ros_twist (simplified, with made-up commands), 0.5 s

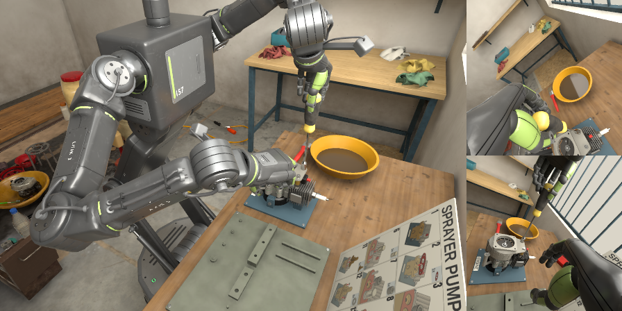R 435 -183 1041, -2 34 -94, 49 82 29, 46, tips 15 16 124, 24 77 126, 6 77 125, -10 40 66, -21 39 59. L 458 11 1149, -1 1 -100, 0 -100 -1, 27, tips 15 -22 124, 21 -62 126, 4 -67 125, -12 -59 122, -28 -61 109. Base. Camera 604 -639 1476, -40 70 -60, 87 48 -2

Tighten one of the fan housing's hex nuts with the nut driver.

right_twist: {linear: {x: 0.000, y: 0.000, z: 0.000}, angular: {x: 0.00, y: 0.00, z: 0.00}}
right_gripper: {position: 0.047}
right_thumb: {thumb_x: 0.000, thumb_y: 0.000, thumb_z: 0.000}
right_index: {index_x: 0.000, index_y: 0.000, index_z: 0.000}
right_middle: {middle_x: 0.000, middle_y: 0.000, middle_z: 0.000}
right_ring: {ring_x: 0.000, ring_y: 0.000, ring_z: 0.000}
right_little: {little_x: 0.000, little_y: 0.000, little_z: 0.000}
left_twist: {linear: {x: -0.001, y: 0.000, z: 0.000}, angular: {x: 0.01, y: 0.00, z: -0.48}}
left_gripper: {position: 0.008}
left_thumb: {thumb_x: 0.005, thumb_y: -0.050, thumb_z: -0.019}
left_index: {index_x: -0.001, index_y: 0.034, index_z: -0.012}
left_middle: {middle_x: 0.001, middle_y: 0.018, middle_z: -0.007}
left_ring: {ring_x: 0.000, ring_y: 0.004, ring_z: 0.000}
left_little: {little_x: 0.000, little_y: 0.004, little_z: 0.000}
cmd_vel: {linear: {x: 0.000, y: 0.000}, angular: {z: 0.000}}
